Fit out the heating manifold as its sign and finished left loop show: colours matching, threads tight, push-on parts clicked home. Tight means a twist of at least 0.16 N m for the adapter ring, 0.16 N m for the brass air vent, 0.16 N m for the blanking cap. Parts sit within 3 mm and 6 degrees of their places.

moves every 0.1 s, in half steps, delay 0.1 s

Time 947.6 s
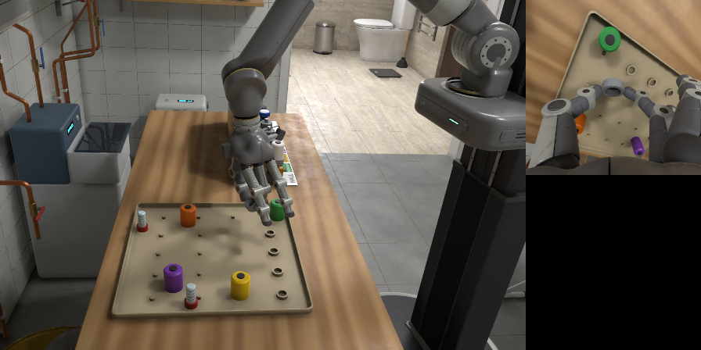C528 R502648495513599495552489415035t500469676i530610668m500527678r470609669e552505530

R490504495508526477500t500503499i500500499r500501499
R491506497506526479500i500502499
R493508498504524478500i500500499
R495510497504526478500
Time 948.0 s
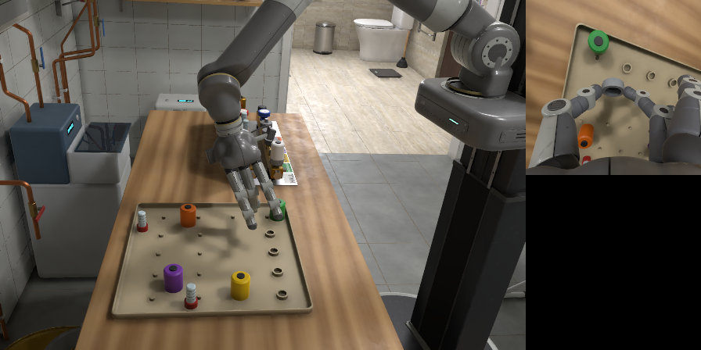C528 R500649494529596496532487406035t500469676i530612667m500527678r470610668e547514526

R496512499502526479500i500501499
R496512501501526477500i500501500
R495512504501526477500
R494514502499526477500
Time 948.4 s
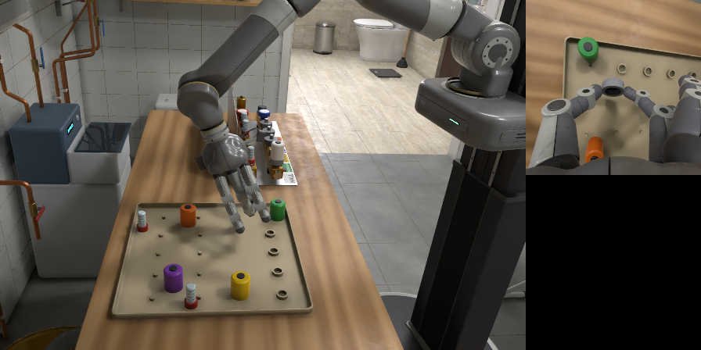C528 R500651494544589491510485402035t500469676i530612667m500527678r470610668e542525526

R496514501498528478500
R499512502498528478500i500501499
R497512505496528478500
R497512505495528476500
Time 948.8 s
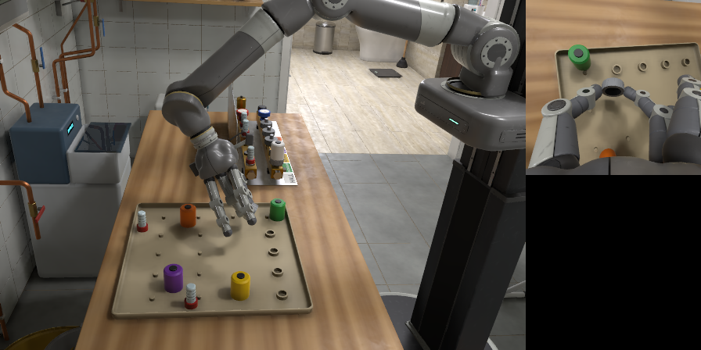C528 R499653494555581479487484402035t500469676i530611668m500527678r470610668e538538528

R499512504495526476500i500499500
R499514502494526479500
R499514502492528480500
R499512504492528480500
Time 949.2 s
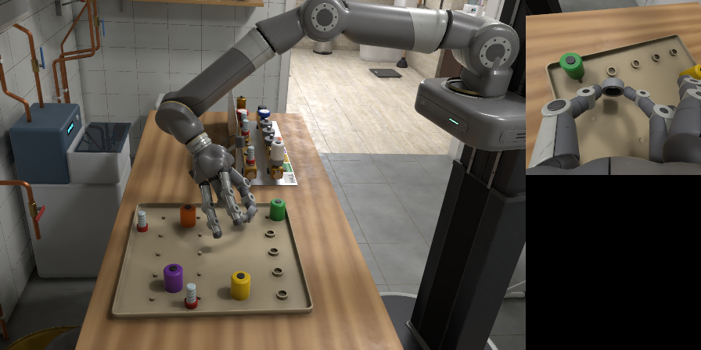C528 R499656494562569464464484408035t500469676i530610668m500527678r470610668e536550533

R500512506490528480500
R501514504488530481500
R501514504488530481500
R501512504490526480500
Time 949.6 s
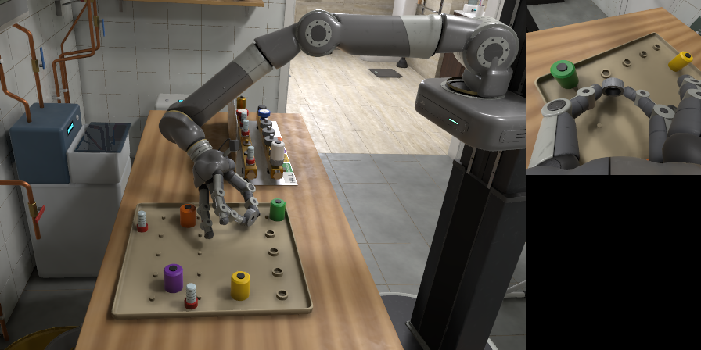C528 R499659495562556445443485420035t500469676i530610668m500527678r470610668e535560540

R501508502494516487500
R500502500497506497500
hold
hold
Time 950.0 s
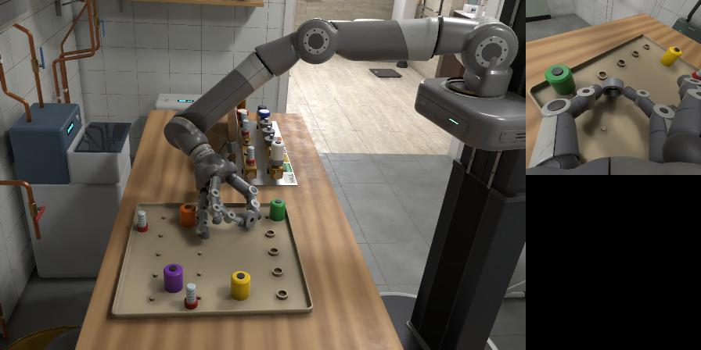C528 R499659495560549437434486426035t500469676i530610668m500527678r470610668e536566545

R501502502
R500506500
R500510500
R502510499
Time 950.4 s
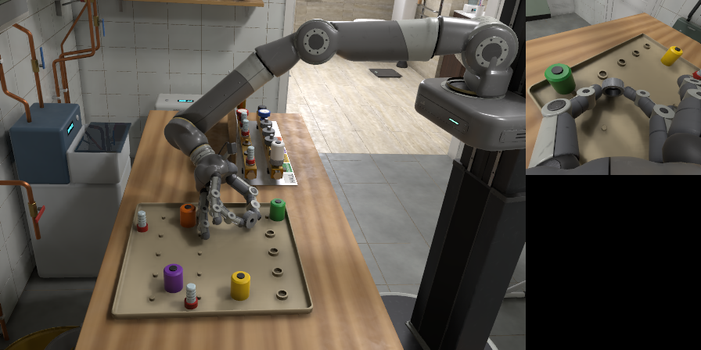C528 R499660495560549437434486426035t500469676i530610668m500527678r470610668e536566545

R502510499
R500510500
R500510500
hold
